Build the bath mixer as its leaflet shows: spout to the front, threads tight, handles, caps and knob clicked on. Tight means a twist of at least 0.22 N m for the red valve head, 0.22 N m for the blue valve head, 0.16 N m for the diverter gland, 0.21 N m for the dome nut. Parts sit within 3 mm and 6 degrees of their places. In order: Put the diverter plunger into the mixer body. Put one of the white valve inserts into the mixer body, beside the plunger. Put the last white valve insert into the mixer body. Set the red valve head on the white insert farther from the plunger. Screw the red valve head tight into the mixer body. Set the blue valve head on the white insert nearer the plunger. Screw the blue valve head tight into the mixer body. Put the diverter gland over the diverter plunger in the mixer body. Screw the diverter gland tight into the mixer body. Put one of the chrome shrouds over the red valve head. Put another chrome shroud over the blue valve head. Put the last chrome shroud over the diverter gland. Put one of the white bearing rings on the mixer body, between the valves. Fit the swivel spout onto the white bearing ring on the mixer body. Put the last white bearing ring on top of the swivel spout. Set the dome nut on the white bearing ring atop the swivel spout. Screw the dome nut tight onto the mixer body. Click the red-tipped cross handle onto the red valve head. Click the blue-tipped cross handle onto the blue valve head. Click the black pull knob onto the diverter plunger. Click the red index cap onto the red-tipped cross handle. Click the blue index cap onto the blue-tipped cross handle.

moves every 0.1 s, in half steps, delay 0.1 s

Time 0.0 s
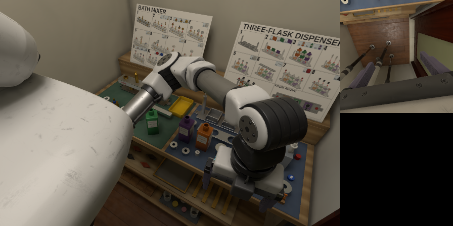C544 R529606295500600500592500460110e497576374

hold
R501500502
R502500508
R507502517500498500500
R510504529e481498518
R515504542500496500500e469494525
R516504555500496500500e459496533
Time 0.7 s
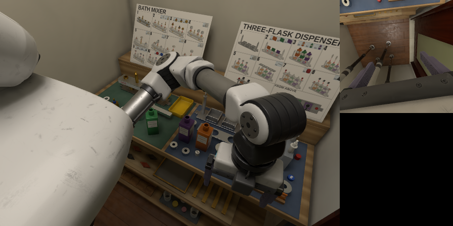C544 R531607299500600500592500461110e494576377

R519506568498494501500e454498536
R519506579498494501500e446498539
R517508592500494500500e438498541
R512510604500492500500e428498542
R506510617500490500500e418494541
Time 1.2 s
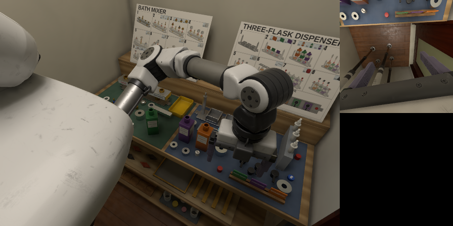C544 R536609320500600499594500466110e478576388

R498510627500490500500e411496538
R488510634500490500500e404494533
R478512640500490500500e398494527
R467512645500490500500e392494522
R453514646500490500500e389496516
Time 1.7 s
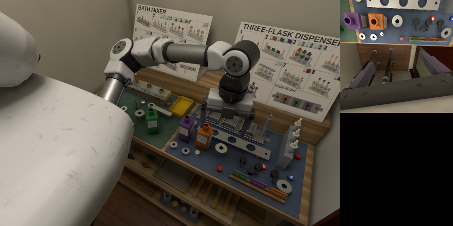C544 R532612355499600498597500475110e452575396

R440514647500490500500e387496508
R426514643502488499500e388494498
R414514638502488499500e387494490
R405512630502490499500e389494481
R394512620502490499500e395494476
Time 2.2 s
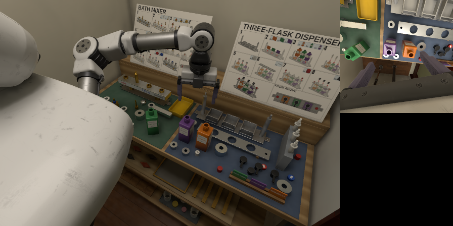C544 R513615392500600498599499484110e422574395

R390512609503490501500e401494470
R385512597503490501500e407494464
R383512585501490502500e414496460
R385510572501490502500e423496459
R391510559501492502500e432496459
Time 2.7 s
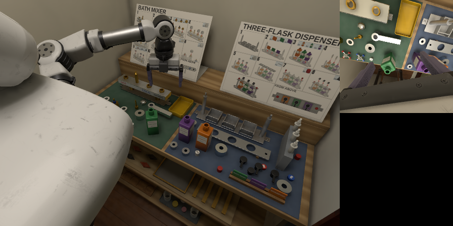C544 R483619418500600499600499493110e398573386

R401508549503494501500e440498461
R409508539503494501500e450496462
R420506530500494500500e459496466
R433504521500496500500e468498473
R451504515501498502500e476498479
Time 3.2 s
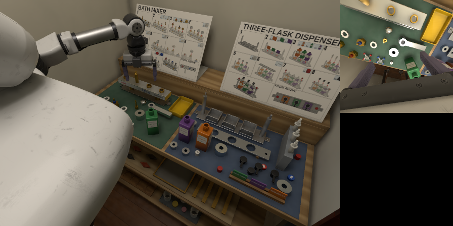C544 R459621429501600499600499499110e385573377

R466504509501498502500e485498486
R481502504
R492500502
hold
hold
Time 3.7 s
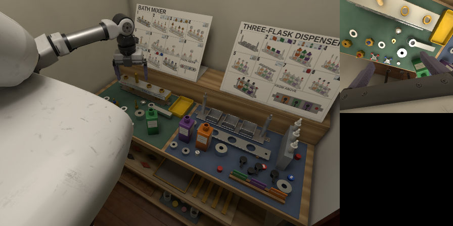C544 R452621431500600500600500500110e383573375

R498504504500500500460
R493510509500500500460e494526510
R491528512500502500460e490548518
R490550515
R493572511500500500460
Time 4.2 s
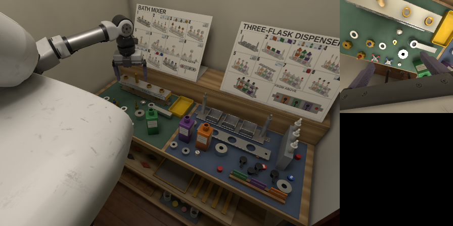C544 R451624432500600500600500499104e382578376

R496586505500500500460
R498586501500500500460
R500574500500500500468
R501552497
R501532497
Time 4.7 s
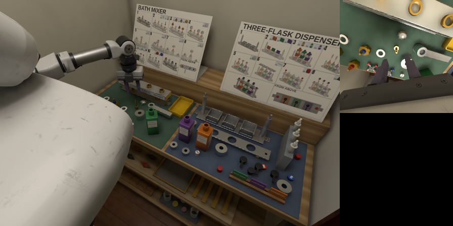C544 R450646434500600499600500499029e379590379

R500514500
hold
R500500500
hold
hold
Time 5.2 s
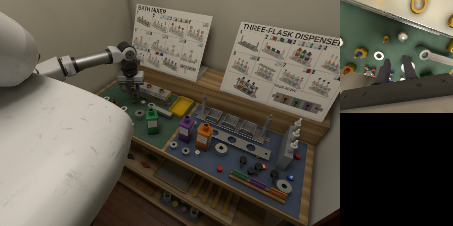C544 R450649434500600500600500499029e379590379

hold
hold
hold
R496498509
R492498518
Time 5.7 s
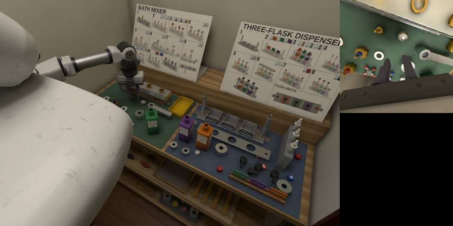C544 R450649434500600500600500499029e379590379

R486500531
R481500539502500499500
R484500535
R489500525
R495500512
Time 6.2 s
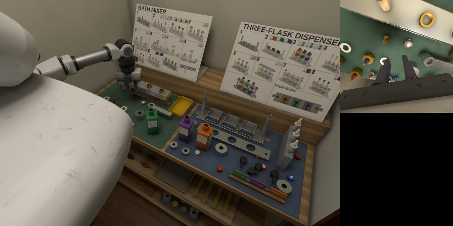C544 R447648441501600500600499499029e380591380

hold
hold
R497500506
R492500518
R486500531
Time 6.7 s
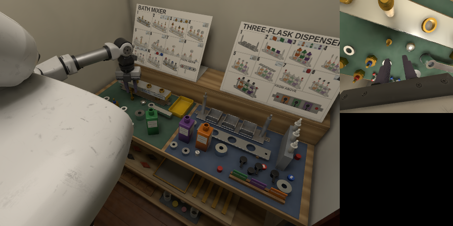C544 R445648444501600500600499499029e381592381

R484502540501500502500
R485502534
R491502524
R495500512
R498500504
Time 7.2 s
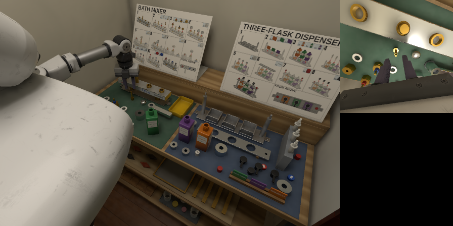C544 R442649451500600500600500499029e383593384

R498500501500500500500
hold
hold
R500508500
R500518500
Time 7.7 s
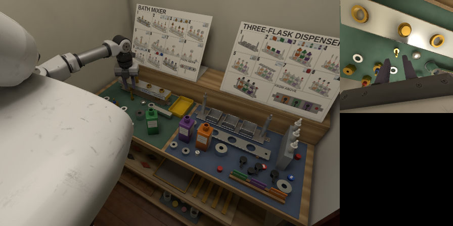C544 R442649452500600500600500499029e383593384

R499534498
R499546498
R500550500
R500546500
R500534500
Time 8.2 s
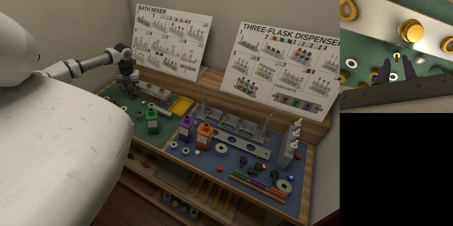C544 R442660451500600500600500499029e382598384

R500520500
R500508500
hold
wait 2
R500498500500500500471
hold
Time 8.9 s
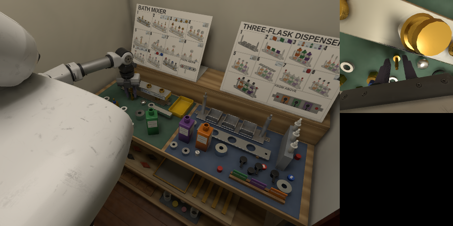C544 R442663451500600500600500499029e382600384

R500500500
hold
hold
hold
hold
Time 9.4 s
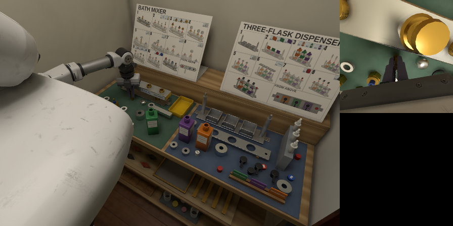C544 R442663451500600500600500499006e382600384

hold
R502482499
R506460499
R524426498
R551400496
R585388492
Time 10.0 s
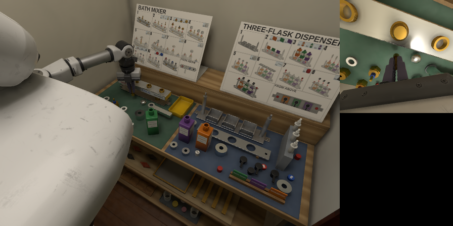C544 R447649451500600501600500499006e385593385

R611398488
R624430486
R622464487
R604490488
R578506491
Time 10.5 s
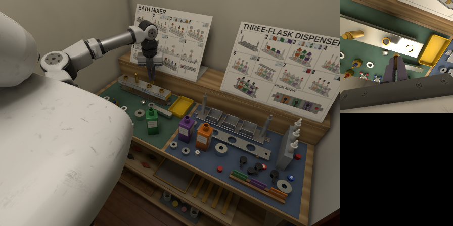C544 R475633448500600500600500499006e402584393

R544518495
R518526499
R504520500
hold
hold
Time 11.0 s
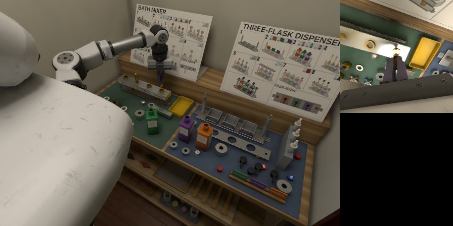C544 R483637447500600500600500499006e409586396

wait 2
R499504498
R499508498
R499510498499500498500
R500510500
R500512500
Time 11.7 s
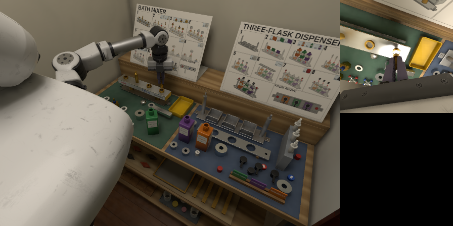C544 R483639447500600500600500499006e409587396

R500512500
R500510500
R500510500
R500512500
R500512500
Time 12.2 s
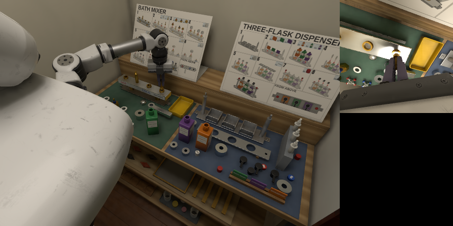C544 R483642447501600500600499499006e408589397

R500510500
R500510500
R500512500
R500512500
hold
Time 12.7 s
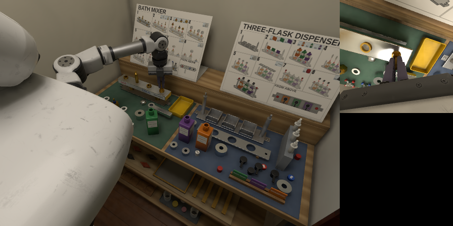C544 R483645447500600500600500499006e408590397

hold
hold
R500500500500500500513
hold
hold
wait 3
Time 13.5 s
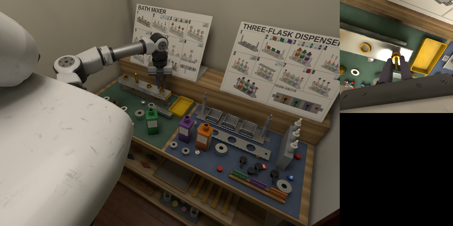C544 R483645447501600500600499499019e408590397

R500492500
R500476500
R499454498500500500504
R498434497
R490434487500500500508
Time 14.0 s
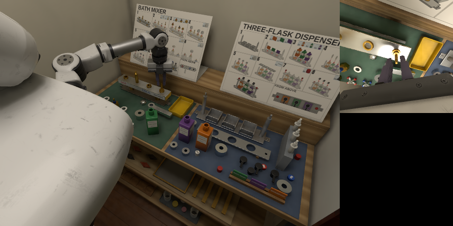C544 R483636447501600500600499499023e408586396

R478452471
R462480451498500501505e453476472
R447502429
R436520415500500500503
R429536407
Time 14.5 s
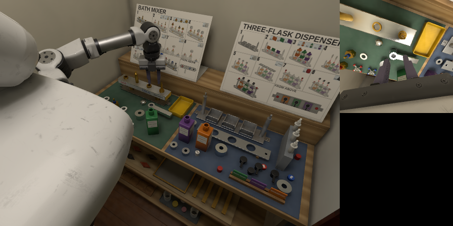C544 R474631434500600500600500499035e399581390

R426552405
R427562404
R432562408
R437554416
R450540434
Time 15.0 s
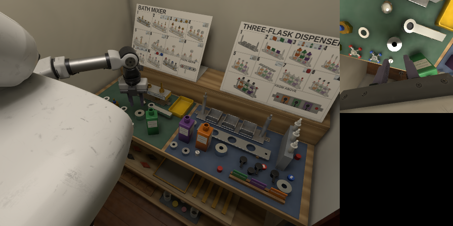C544 R454646408501600501600500499035e372587370

R467526455
R483516475
hold
R499502498498500501500
hold
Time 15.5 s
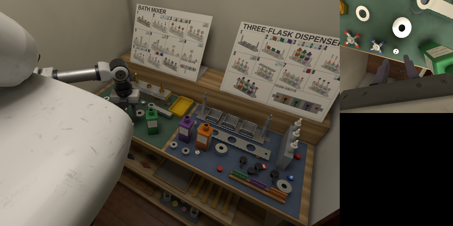C544 R449650402500600500600500499035e367589365

hold
R498504501500488500500
R498512501500472500500
R498526501500454500500
R499536503498442501500
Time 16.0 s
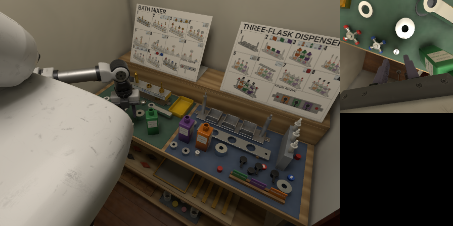C544 R449653402500600500598500518035e367589365

R501544502500452500500
R500548500500472500500
R500544500500488500500
R500536500
R500524500
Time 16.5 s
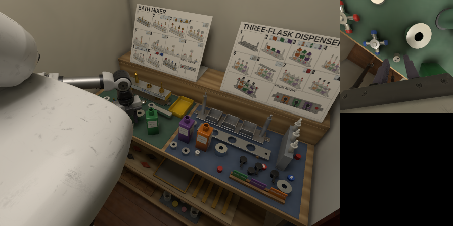C544 R449664402500600500591500542035e367592367

R500512500
R500504500
hold
hold
R500500500500500500473
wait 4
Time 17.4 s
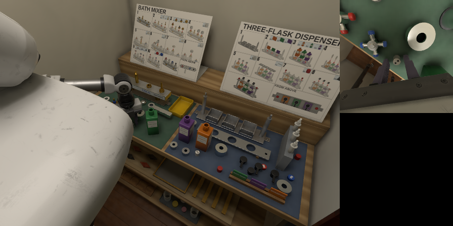C544 R449666402500600500591500541035e367593367

hold
hold
hold
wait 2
R501486502
R500468504500498500500
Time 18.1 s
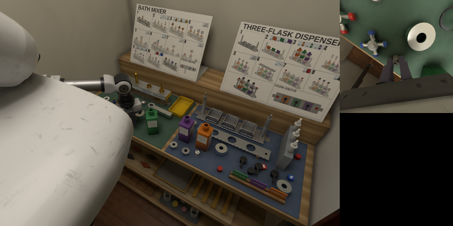C544 R449666402500600500591500541016e367593367

R506438518500486500500
R511414535500470500500
R521400564500446500500
R527400589500426500500e547458537
R533418604500414500500e558476552
